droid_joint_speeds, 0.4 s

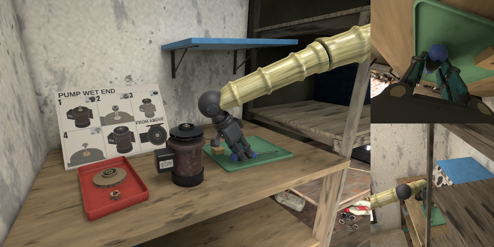R joints 112 24 51 83 100 96 -26, 826 -229 42, -14 -54 -83, 97 -25 0, 32. Torso joints 526. Camera 392 316 365, 79 -54 -30, -57 -82 -3

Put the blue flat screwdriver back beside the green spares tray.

[-0.02, -0.01, -0.01, -0.01, 0.00, -0.01, 0.01, 0.55, 0.000]
